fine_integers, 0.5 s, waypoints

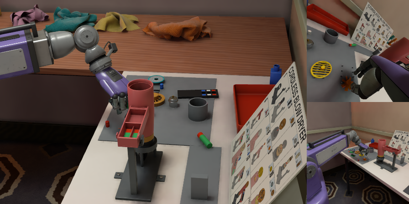R 560 275 65, 0 0 -100, 94 -35 1, 23, tips 15 29 122, 24 66 123, 6 67 123, -8 31 79, -18 32 71. Base. Camera 1076 -865 795, -31 82 -49, 94 33 -4
56047,27549,6509,25774,17866,30,2272,1500,2873,12232,2353,6617,12296,608,6674,12274,-836,3114,7860,-1842,3226,7069,0,0,0

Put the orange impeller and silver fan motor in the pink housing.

56069,27728,2026,25840,17820,80,2309,1487,2841,12239,2352,6639,12299,605,6734,12306,-839,3094,7825,-1759,3287,7103,0,11,2
